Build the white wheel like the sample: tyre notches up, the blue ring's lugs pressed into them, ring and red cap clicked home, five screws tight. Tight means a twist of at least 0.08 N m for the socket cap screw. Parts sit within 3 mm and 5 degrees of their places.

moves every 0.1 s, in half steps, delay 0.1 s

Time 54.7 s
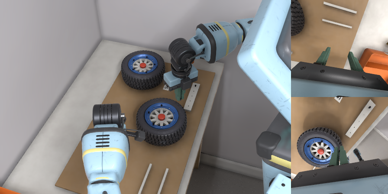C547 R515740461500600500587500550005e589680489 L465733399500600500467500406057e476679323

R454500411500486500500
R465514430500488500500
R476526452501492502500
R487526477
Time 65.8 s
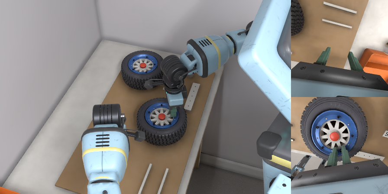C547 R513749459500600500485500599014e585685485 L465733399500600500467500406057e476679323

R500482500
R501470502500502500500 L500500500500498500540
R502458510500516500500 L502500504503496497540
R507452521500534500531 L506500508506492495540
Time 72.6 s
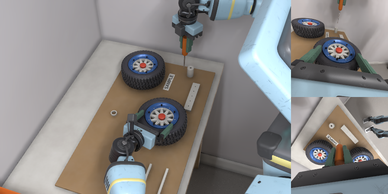C547 R525716507500600500573500431022e600668496 L498743450552526581584501446110e489720331

R474500457500430500500
R474502457500430500500
R475502456500430500500
R475500456500430500500
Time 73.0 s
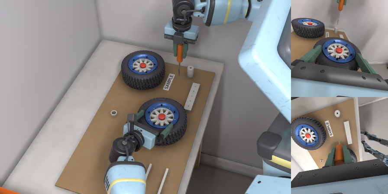C547 R519716498500600500598500478022e595668493 L498743450552526581584501446110e489720331

R474500457500430500500
R474500459500430500500
R474500459500430500500
R474500457500432500500
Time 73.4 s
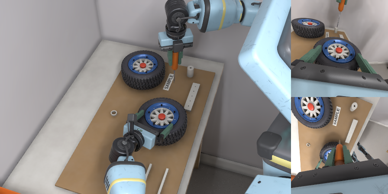C547 R513716487500600500593500538022e590668489 L498743450552527581584501446110e489720331

R474502457501430502500
R474502457501430502500
R474500457500430500500
R474500459500432500500
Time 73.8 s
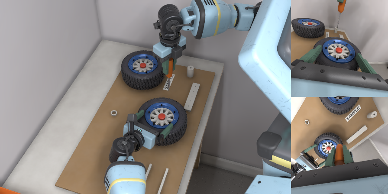C547 R508716478500600500565500576022e584669485 L498743450552527581584501446110e489720331

R477500460500434500500
R480502465500444500500
R484504474500458500500
R490508487500476500500
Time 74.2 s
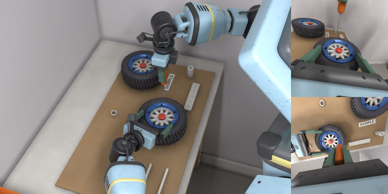C547 R503716469500600500522500598022e579669480 L498743450552526581584501446110e489720331

R496512495500490500500
hold
hold
hold
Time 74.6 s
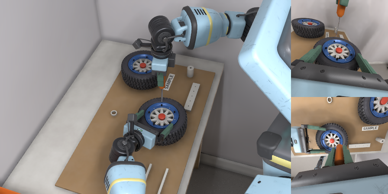C547 R503718468500600500517500598022e579670480 L498743450552527582584501446110e489720331

hold
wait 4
R497516503
R496530506
R498528505
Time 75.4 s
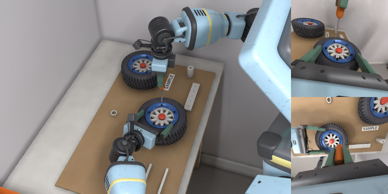C547 R503721469500600500518500598022e579671480 L498743450552526582584501446110e489720331

R499516503
R500510500
R500510500500506500500
R499508503500544500500
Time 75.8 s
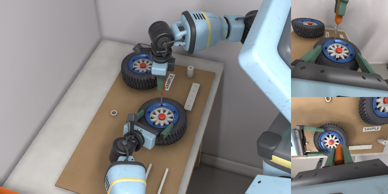C547 R503723469500600500519500598022e579673480 L498743450552527581584501446110e489720331

R499508503500586500500
R499508503500604500500
R501508502500610500500e502496504
R502508504500610500500e503496503
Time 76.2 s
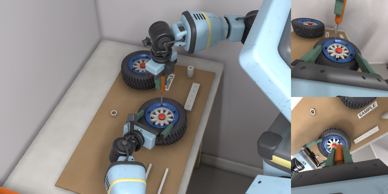C547 R503723469500600500579500561022e579672481 L498743450552526582584501446110e489720331

R501508502497608499500e503500503
R501508502497608499500
R500508500499608498500
R500508500500610500500
